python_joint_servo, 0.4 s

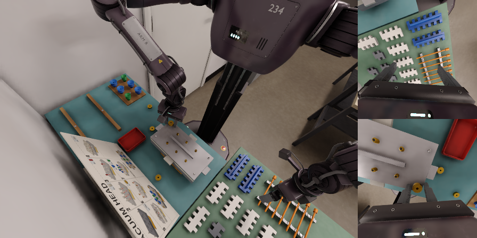R joints 87 36 -122 117 -61 -17 -22, 339 -136 107, 0 0 -100, 17 -99 0, 35. L joints 109 68 -130 113 -67 -2 -172, 401 330 182, 0 0 -100, -82 57 0, 110. Torso joints 870. Base. Camera 690 57 740, -51 -23 -83, -53 84 9
right.servo_j([1.525, 0.628, -2.124, 2.045, -1.061, -0.291, -0.389])
right.gripper.move(0.035)
left.servo_j([1.901, 1.187, -2.263, 1.978, -1.166, -0.038, -3.010])
left.gripper.move(0.110)
torso.move(0.870)
base.move(0.000, 0.000, 0.000)

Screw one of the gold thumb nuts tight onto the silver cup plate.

right.servo_j([1.589, 0.596, -2.205, 2.051, -0.996, -0.261, -1.230])
left.servo_j([1.900, 1.187, -2.264, 1.978, -1.164, -0.038, -3.011])
